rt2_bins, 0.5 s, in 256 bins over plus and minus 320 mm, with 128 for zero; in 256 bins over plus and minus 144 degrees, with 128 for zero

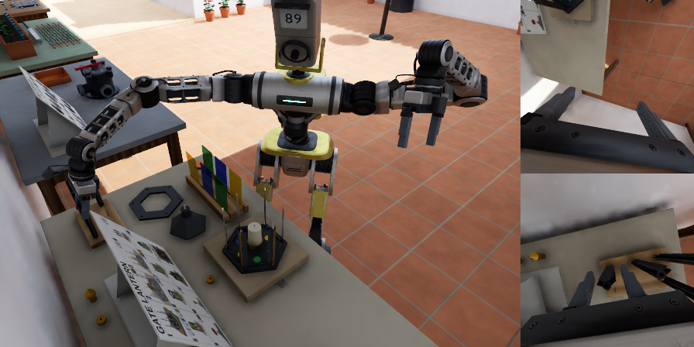R 511 -593 142, 23 -19 -95, -63 -77 0, 46. L 347 340 403, 39 0 -92, -65 71 -28, 110. Base. Camera 1136 116 873, -77 -18 -62, -21 98 -1

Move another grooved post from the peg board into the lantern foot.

0 128 128 128 128 128 128 255 128 128 128 128 128 128 0 128 128 128
